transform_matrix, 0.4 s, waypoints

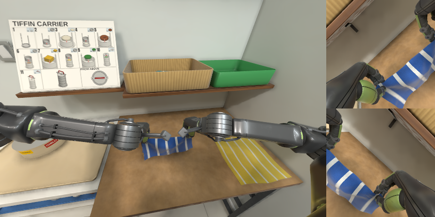R 443 -182 917, 13 0 -99, 99 11 13, 0, tips 16 42 123, 25 52 125, 7 54 125, -10 43 56, -22 42 51. L 442 17 915, 13 0 -99, -98 15 -13, 0, tips 17 -44 122, 23 -57 125, 6 -54 124, -10 -43 56, -22 -42 51. Base. Head -9 34. Camera 109 -15 1316, 81 -12 -57, -15 -99 0
right matrix: -0.111 0.985 0.132 0.443 0.994 0.111 0.004 -0.182 -0.011 0.132 -0.991 0.917; gripper: 0.000; thumb: 0.016 0.042 0.123; index: 0.025 0.052 0.125; middle: 0.007 0.054 0.125; ring: -0.010 0.043 0.056; little: -0.022 0.042 0.051
left matrix: -0.153 -0.980 0.129 0.442 -0.988 0.153 -0.004 0.017 -0.016 -0.128 -0.992 0.915; gripper: 0.000; thumb: 0.017 -0.044 0.122; index: 0.023 -0.057 0.125; middle: 0.006 -0.054 0.124; ring: -0.010 -0.043 0.056; little: -0.022 -0.042 0.051
base: 0.000 0.000 0.000
head: -0.150 0.602

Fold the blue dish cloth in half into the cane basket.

right matrix: -0.110 0.982 0.151 0.437 0.994 0.110 0.009 -0.179 -0.008 0.151 -0.988 0.957; thumb: 0.017 0.055 0.117; index: 0.022 0.043 0.121; middle: 0.006 0.048 0.121; little: -0.021 0.041 0.051
left matrix: -0.155 -0.976 0.152 0.436 -0.988 0.156 -0.008 0.018 -0.016 -0.151 -0.988 0.955; thumb: 0.017 -0.054 0.118; index: 0.022 -0.050 0.123; middle: 0.006 -0.048 0.121
